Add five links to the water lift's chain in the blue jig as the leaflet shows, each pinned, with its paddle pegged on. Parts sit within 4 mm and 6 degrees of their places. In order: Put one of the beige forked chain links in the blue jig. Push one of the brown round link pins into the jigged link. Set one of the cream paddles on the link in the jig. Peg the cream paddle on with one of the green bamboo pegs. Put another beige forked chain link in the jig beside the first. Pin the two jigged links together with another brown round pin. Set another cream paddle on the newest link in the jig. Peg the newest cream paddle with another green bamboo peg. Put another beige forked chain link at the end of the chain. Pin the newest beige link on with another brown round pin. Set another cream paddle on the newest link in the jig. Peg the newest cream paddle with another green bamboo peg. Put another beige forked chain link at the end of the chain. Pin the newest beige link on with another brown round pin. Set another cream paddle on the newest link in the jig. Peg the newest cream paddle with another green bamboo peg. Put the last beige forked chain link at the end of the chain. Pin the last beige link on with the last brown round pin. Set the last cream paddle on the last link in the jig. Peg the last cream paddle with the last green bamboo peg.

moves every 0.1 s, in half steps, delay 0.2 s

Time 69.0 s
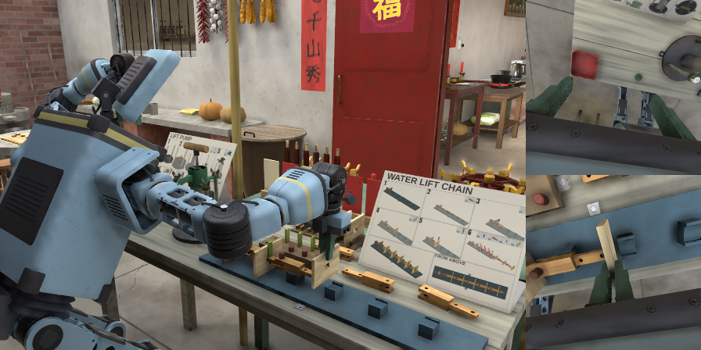C517 R538642513500600500576500435007e479597465 L373576670501600500577499436110e307557681

R488518512
R484508514500502500500
R479502517
R472500524
R463500531
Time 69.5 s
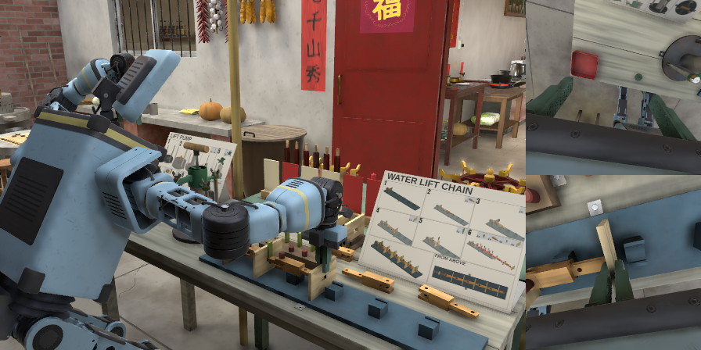C517 R535649516500600500575500434007e478597464 L373576670501600500577499436110e307557681

R461500533
R463500531e498506500
R473500522
R484500514
R493500507
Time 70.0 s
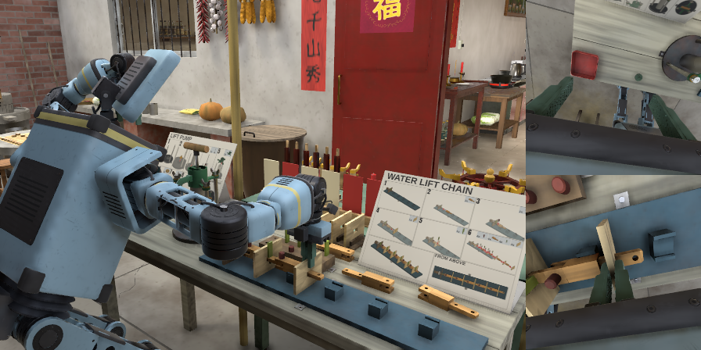C517 R526649523500600500575500434007e478597463 L373576670501600500577499436110e307557681

hold
R500500500
hold
R500500500500500500514
hold
